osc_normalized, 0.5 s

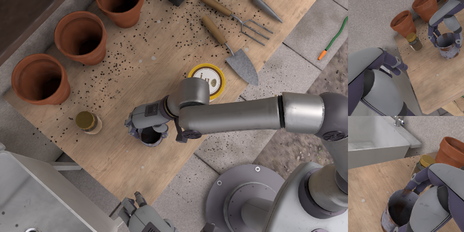R 620 -72 90, -9 23 -97, 94 35 -1, 63, tips 16 6 137, 26 85 138, 6 86 138, -14 80 134. L 503 115 213, 0 0 -100, -97 23 0, 106, tips 17 12 136, 28 -115 137, 5 -116 138, -18 -116 134. Camera 499 6 975, 8 -18 -98, -91 -42 0

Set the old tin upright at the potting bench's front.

[-0.217, 0.485, -0.148, 0.005, -0.003, 0.277, 0.10, 0.006, 0.007, 0.000, 0.000, 0.000, 0.000, 0.000, 0.000, 0.000, 0.000, 0.000, 0.000, 0.000, 0.000, 0.000, 0.000, 0.000, 0.000, -1.00, 0.000, 0.000, 0.000, 0.000, 0.000, 0.000, 0.000, 0.000, 0.000, 0.000, 0.000, 0.000]
